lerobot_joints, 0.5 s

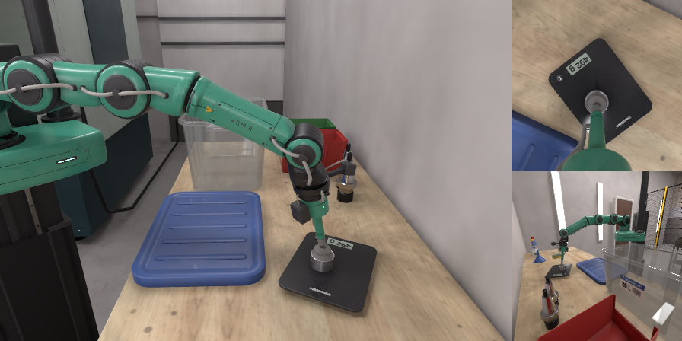R joints -38 85 -5 35 10 54 138, 572 450 35, 8 24 -97, 97 -26 2, 40. Torso joints 846. Camera 876 -79 489, -64 66 -39, 72 69 0
{"j1.pos": -38.0, "j2.pos": 85.0, "j3.pos": -5.4, "j4.pos": 34.5, "j5.pos": 10.1, "j6.pos": 53.8, "j7.pos": 137.8, "grip.pos": 100, "t1.pos": 846.3}

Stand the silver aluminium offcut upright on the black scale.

{"j1.pos": -37.4, "j2.pos": 76.7, "j3.pos": -3.0, "j4.pos": 42.4, "j5.pos": 11.0, "j6.pos": 51.8, "j7.pos": 136.4, "grip.pos": 100, "t1.pos": 846.3}
